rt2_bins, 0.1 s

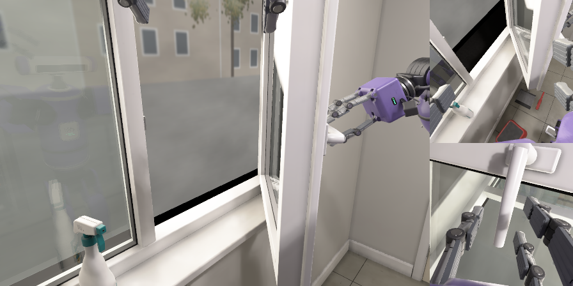R 374 -238 1368, 60 62 -50, 38 32 86, 52. L 366 173 1583, 48 -68 -55, -80 -60 5, 128. Camera 127 396 1527, 68 -67 -29, -71 -71 -2

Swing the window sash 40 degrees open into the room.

0 123 122 132 128 128 128 129 128 128 128 128 128 128 0
